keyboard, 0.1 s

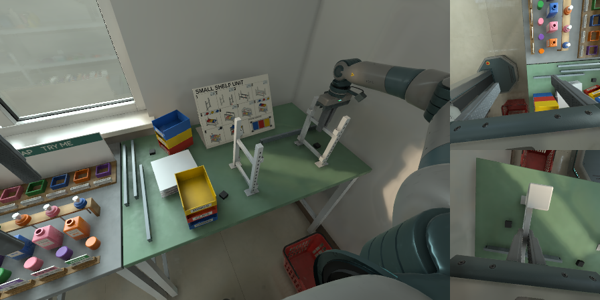R 431 537 679, 0 100 0, -92 0 -39, 12. L -342 294 161, 0 100 0, -43 0 90, 128. Base. Head -26 45. Camera 702, 0 71 71, 100 0 0

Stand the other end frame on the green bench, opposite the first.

R> x12
